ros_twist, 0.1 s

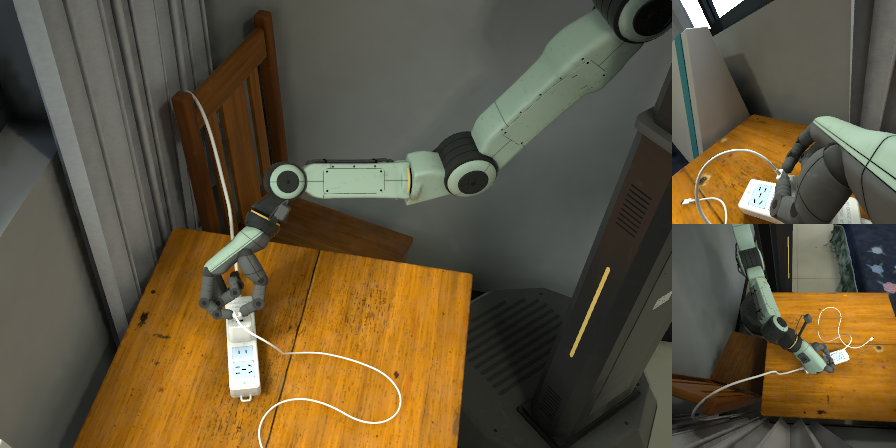R 200 705 750, -70 26 -67, 42 90 -10, 2, tips 22 41 129, 24 70 131, 8 55 75, -14 52 67. Camera -573 1049 1888, 56 -40 -73, -56 -83 2

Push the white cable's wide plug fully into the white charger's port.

twist: {linear: {x: -0.005, y: -0.003, z: -0.001}, angular: {x: 0.09, y: -0.02, z: 0.05}}
gripper: {position: 0.000}
thumb: {thumb_x: 0.000, thumb_y: 0.000, thumb_z: 0.000}
index: {index_x: 0.000, index_y: 0.000, index_z: 0.000}
middle: {middle_x: 0.000, middle_y: 0.000, middle_z: 0.000}
ring: {ring_x: 0.000, ring_y: 0.000, ring_z: 0.000}
